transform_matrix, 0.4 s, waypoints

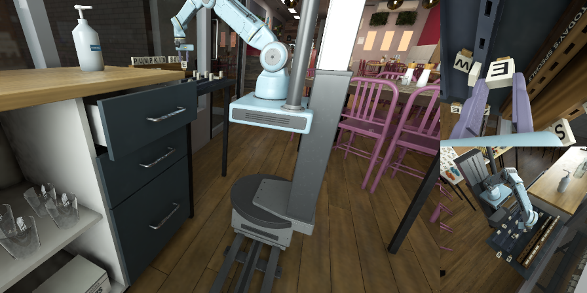R 662 -165 925, 0 -1 -100, 79 61 -1, 31. Base. Camera -127 988 982, 37 -83 -42, -91 -42 3
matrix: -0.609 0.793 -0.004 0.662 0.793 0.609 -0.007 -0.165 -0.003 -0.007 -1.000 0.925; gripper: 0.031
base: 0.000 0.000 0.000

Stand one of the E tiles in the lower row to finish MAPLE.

matrix: -0.985 0.174 0.000 0.730 0.174 0.985 -0.005 -0.088 0.000 -0.005 -1.000 0.918; gripper: 0.021
